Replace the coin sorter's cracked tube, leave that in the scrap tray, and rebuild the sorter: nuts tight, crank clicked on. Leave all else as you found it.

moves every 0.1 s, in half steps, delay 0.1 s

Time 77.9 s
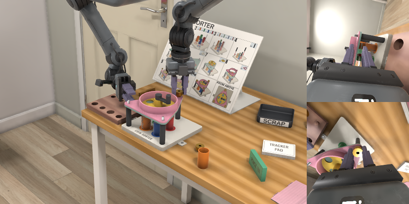C526 R529664606500600500593500537028e578547578 L486669604535500406500600500026e435588661

R501500502500392500500e501502498
R501500502500390500500e501504498
R499500502500390500500e499496502
R499500502500392500500e499496502
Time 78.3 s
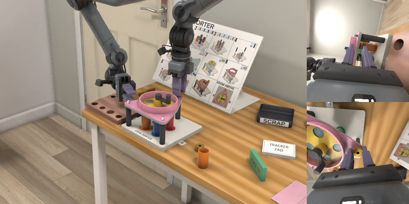C526 R529664606500600500534500594028e578547578 L486669604535500406500600500026e435588661

R498500501500392500500
R498500501500390500500
R498500501500390500500
R500500500500400500510
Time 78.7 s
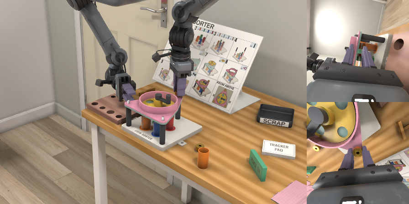C526 R529664607500600500444500583028e575541583 L487669604535500406500600500026e435588661

R500500500500438500500
hold
hold
hold
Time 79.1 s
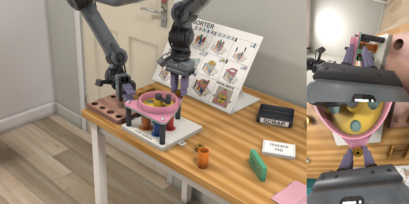C526 R529664607500600500424500565038e573539585 L486669604535500406500600500026e435588661

hold
hold
R500500500500546500500
R500500500500592500500
R500500500500608500500
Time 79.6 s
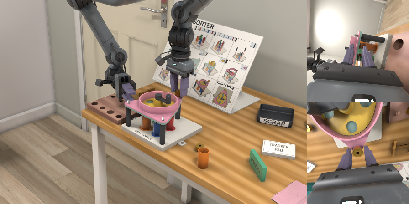C526 R529664607500600500460500592038e576542582 L486669604535500406500600500026e435588661

R500500500500608500500
R500500500500608500500
R500500500500610500500e514534475
R500500500500610500500
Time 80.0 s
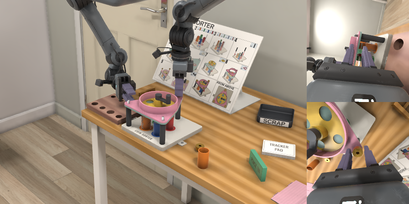C526 R529664607500600500542500591038e580550576 L486669604535500406500600500026e435588661

R500500500500608500500
R500500500500608500500
R498500501502608499500
R500502500500608500500
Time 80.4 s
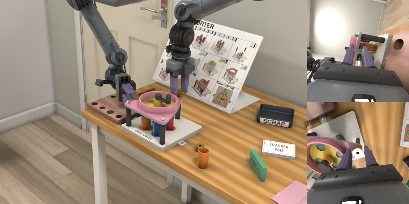C526 R529664607500600500592500540038e582559569 L486669604535500406500600500026e435588661

R500502500500608500500
R500500500499610498500
R500500500500610500500
R500500500500608500500
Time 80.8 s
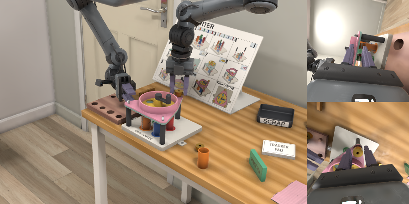C526 R529664607500600500586500449038e582567564 L486669604535500406500600500026e435588661

R500500500500608500500e495526483
R498500501500608500500e497508497
R500500500500608500500e498502501
R500500500500608500500e498500501
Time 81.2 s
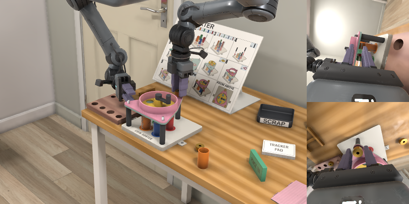C526 R529664607500600500531500405038e581570561 L486669604535500406500600500026e435588661

R499500498500610500500e501498502
R500500500500610500500e500502500
R500500500500608500500e498504499
R500500500500608500500e497504497
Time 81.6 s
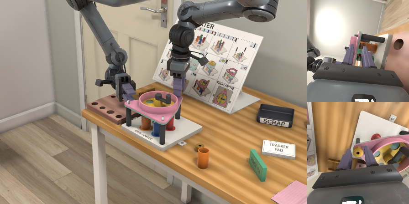C526 R529664607500600500441500419038e581570561 L486669604535500406500600500026e435588661

R500500500500610500500e501498502
R500500500500610500500e501498502
R501500502500608500500e500500500
R500500500500608500500e501498502
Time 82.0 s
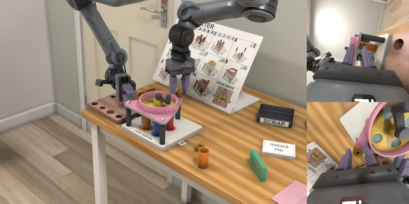C526 R529664607500600500402500479038e581570561 L486669604535500406500600500026e435588661

R500500500500610500500e499502498
R500500500501610502500
R500500500500600500500e495522483
R499502498500562500500
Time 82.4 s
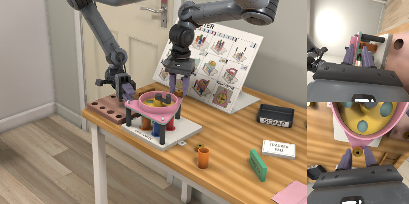C526 R529664606500600500418500557038e580573559 L487669604535500406500600500026e435588661

R499500502
R500500500500502500500
hold
R500500500500500500462
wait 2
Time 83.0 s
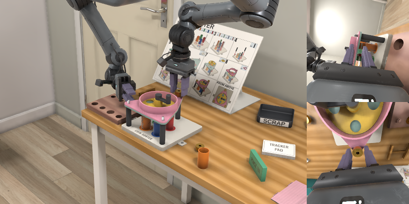C526 R529664607500600500424500564038e580574559 L486669604535500406500600500026e435588661

hold
hold
hold
R500500500500492500500
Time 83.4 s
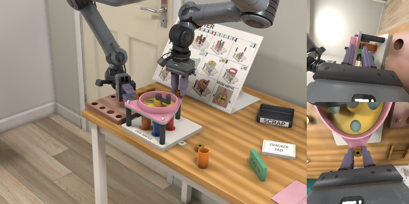C526 R529664607500600500424500564028e580574559 L486669604535500406500600500026e435588661

R500500500500454500500
R500500500500412500500
R500500500500394500500e507468523
R500500500500392500500
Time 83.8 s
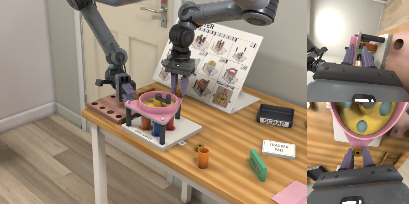C526 R529664607500600500403500524028e581569562 L486669604535500406500600500026e435588661

R500500500500392500500
R500500500500390500500e503466526
R500500500500390500500
R500500500500392500500
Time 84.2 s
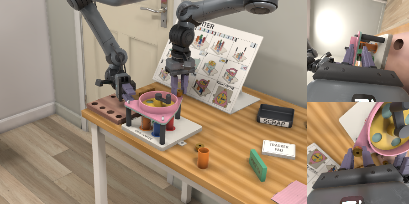C526 R529664607500600500417500444028e582562567 L487669604535500406500600500026e435588661

R502500499500392500500e497462528
R502500499500390500500
R502500499500392500500
R502500499500392500500
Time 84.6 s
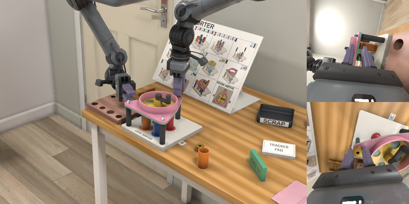C526 R529664607499600500486500401028e581554573 L486669604535500406500600500026e435588661

R502500501500390500500e486458531
R502500501500390500500
R502500501502392499500e493484512
R502500501502392499500e500502500
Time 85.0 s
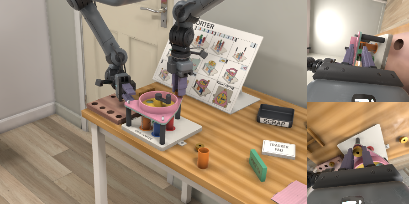C526 R529664606500600500572500430028e579547578 L486669604535500406500600500026e435588661

R501500502500390500500e499498502
R501500502500392500500e499496502
R501500502502392499500e501502498
R501500502500390500500e505504495
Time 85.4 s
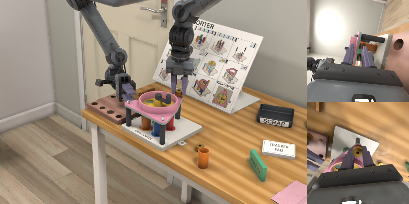C526 R529664606500600500600500496028e579547578 L486669604535500406500600500026e435588661

R501500502500390500500e500500500
R501500502500392500500e501494502
R501500502500392500500e501494502
R501500502500390500500e500500500
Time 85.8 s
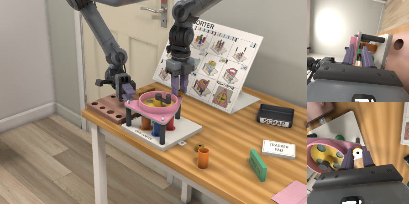C526 R529664606500600500570500572028e578547578 L486669604535500406500600500026e435588661

R499500502500390500500e500498500
R499500502500390500500e503500497
R498500501500392500500
R498500501500392500500
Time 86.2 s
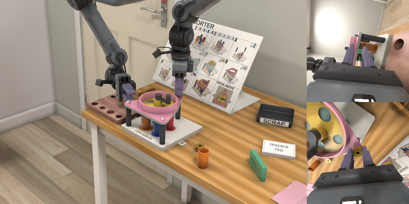C526 R529664607500600500483500599028e578546579 L487669604535500406500600500026e435588661

R498500501500390500500
R498500501500398500510
R500500500500438500500
hold
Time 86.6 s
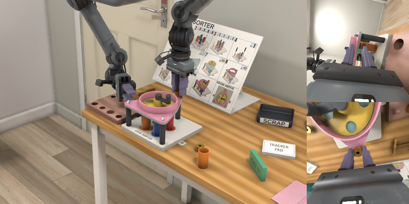C526 R529664607500600500426500567028e574538584 L487669604535500406500600500026e435588661

hold
hold
hold
hold
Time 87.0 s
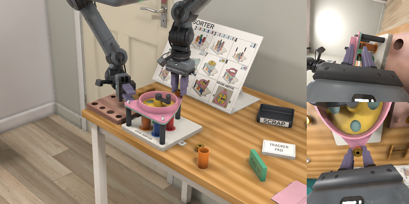C526 R529664607500600500424500565038e574538584 L486669604535500406500600500026e435588661

hold
hold
R500500500500546500500
R500500500500592500500
R500500500500608500500
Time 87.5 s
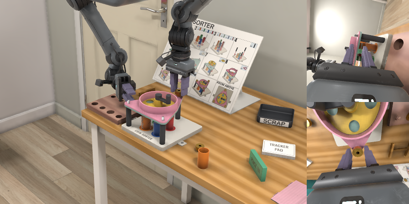C526 R529664607500600500442500581038e576542582 L486669604535500406500600500026e435588661

R500500500500608500500
R500500500500608500500e516534475
R500500500500610500500
R498500501500608500500
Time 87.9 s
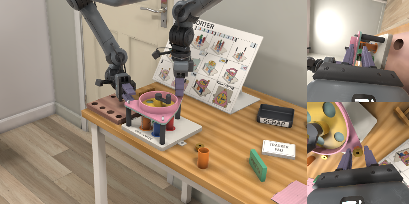C526 R529664607500600500521500598038e580550576 L486669604535500406500600500026e435588661

R500500500500608500500
R500500500500608500500
R500500500500608500500
R500502500500608500500
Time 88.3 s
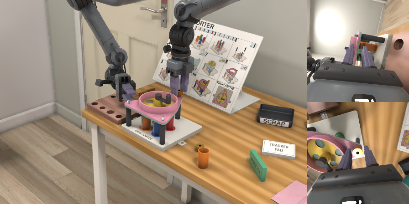C526 R529664607500600500587500550038e582559569 L486669604535500406500600500026e435588661

R500502500500610500500
R500500500500610500500
R498500501499608498500
R500500500499608498500e496526485
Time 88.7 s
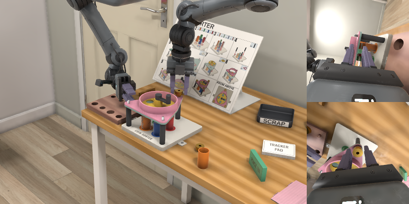C526 R529664607500600500595500468038e582567564 L486669604535500406500600500026e435588661

R500500500502608499500
R500500500500608500500e500510492
R500500500500610500500e498502501
R499500502500608500500e498500501
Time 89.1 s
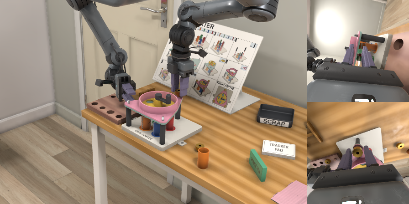C526 R529664607500600500540500409038e581570562 L486669604535500406500600500026e435588661

R499500498500608500500e501498502
R500500500500610500500e500500500
R500500500500610500500e501498502
R500500500500608500500e499504496
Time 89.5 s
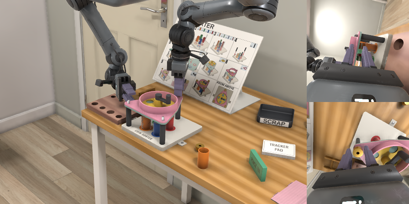C526 R529664607500600500450500414038e581569562 L486669604535500406500600500026e435588661

R500500500500608500500e499502498
R500500500500610500500e500502500
R501500502500608500500e501500502
R500500500500608500500e501496502
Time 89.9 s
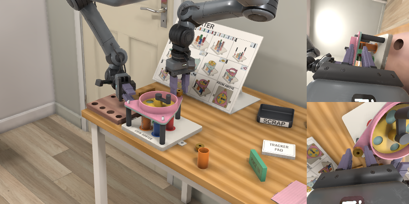C526 R529664607500600500405500469038e581570562 L487669604535500406500600500026e435588661

R500500500500610500500e499500498
R500500500500610500500
R499500498500600500500
R500500500500562500500
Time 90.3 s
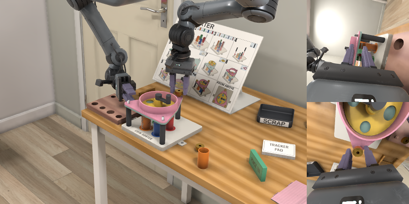C526 R529664607500600500413500550038e580573559 L487669604535500406500600500026e435588661

hold
R500500500
R499500498500500500500
hold
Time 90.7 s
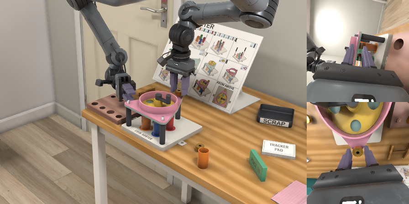C526 R529664606500600500424500564038e580574559 L486669604535500406500600500026e435588661

hold
R498502501
R498502501501500502462
hold
hold
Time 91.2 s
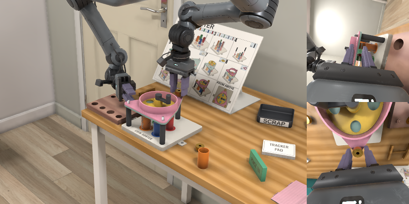C526 R529664607500600500424500565038e580574558 L486669604535500406500600500026e435588661

hold
hold
hold
hold
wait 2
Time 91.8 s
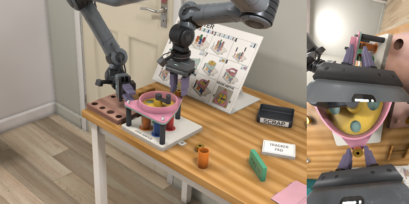C526 R529664606500600500424500564028e580574558 L486669604535500406500600500026e435588661

hold
R500500500500492500500
R500500500500454500500e504482515
R500500500500412500500
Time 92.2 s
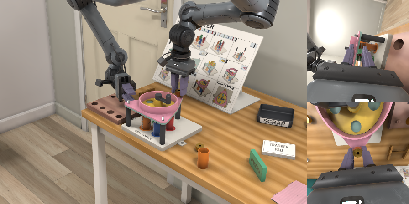C526 R529664606500600500419500559028e581572560 L486669604535500406500600500026e435588661

R500500500500394500500
R500500500500392500500e505466526
R500500500500392500500
R500500500500390500500
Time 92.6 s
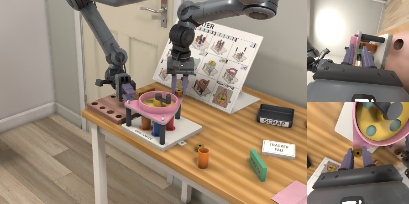C526 R529664606500600500404500473028e582565565 L487669604535500406500600500026e435588661

R500500500500390500500
R500500500500392500500e497464528
R500500500500392500500
R500500500500392500500
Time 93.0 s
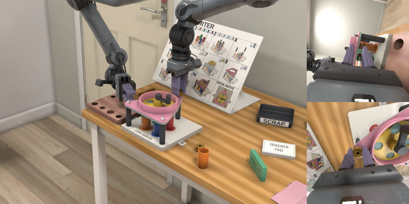C526 R529664607500600499447499415028e582558570 L487669604535500406500600500026e435588661

R500500500500392500500e492462529
R500500500500390500500
R500500500500390500500
R500500500500392500500
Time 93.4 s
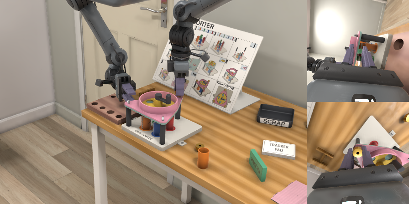C526 R529664607500600500537500407028e580550576 L486669604535500406500600500026e435588661

R500500500500390500500e492480515 L502500493
R500500500500390500500e499496502 L504500486
R500500500500392500500e501502498 L507500481
R500500500500392500500e499496502 L509500481500498500500
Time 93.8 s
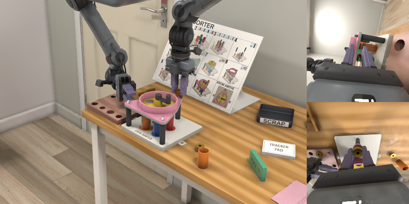C526 R529664607500600500590500456028e579547578 L487669602535500406500600500026e435588660

R500500500500390500500e502496499 L509500479
R500500500500390500500e501502498 L506500477
R500500500500392500500e500500500 L509500479
R500500500500392500500e500500500 L509500479
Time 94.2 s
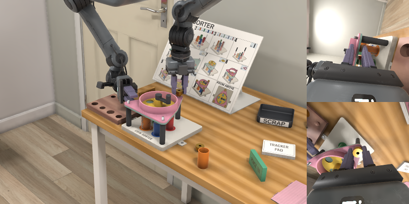C526 R529664607500600500589500547028e579547578 L489669597536500407500600500026e434590658

R500500500500390500500e501502498 L505500482
R500500500500390500500e501504498 L504500486
R500500500500390500500e499496502 L504500493
R500500500500392500500e499496502 L501500498500500500474
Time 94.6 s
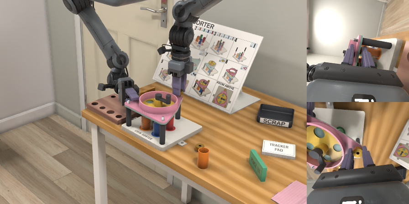C526 R529664607500600500534500594028e579547578 L490669594536500407500600500026e433591657

R500500500500392500500
R500500500500390500500
R500500500500390500500e479466527
R500500500500400500500
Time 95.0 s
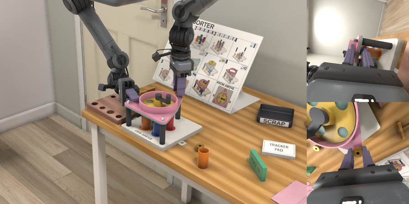C526 R529664607500600501453499588028e576541582 L490669594536500407500600500010e433591657

R500496500500438500500e481470520
R501494502500478500500
R500496500
hold
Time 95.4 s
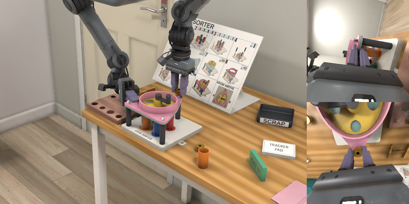C526 R529663607500600500423499564028e573537585 L490669594536500407500600500009e434591657

hold
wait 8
R500492500500506500500
R502484499500512500500
R507478494500520500500
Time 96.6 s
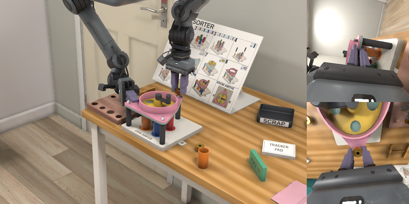C526 R529661607500600501426499568028e574536584 L490669594536500407500600500009e434591657

R512474484500528500500 L500498500
R524484468500532500500 L500494500
R540498451498534501500 L500486500
R548506443498536501500 L500480500
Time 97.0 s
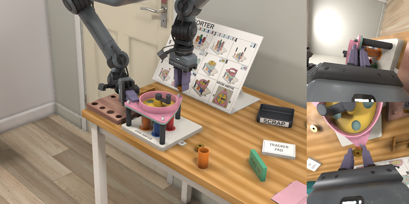C526 R535658600499600500444500583028e582535578 L490668594536502407498600501009e432590658

R548506443500536500500 L502474499
R546504441500534500500e554518433 L502470499
R546504441500534500500e562534410 L499468502
R546506441500534500500e554536406 L491468511
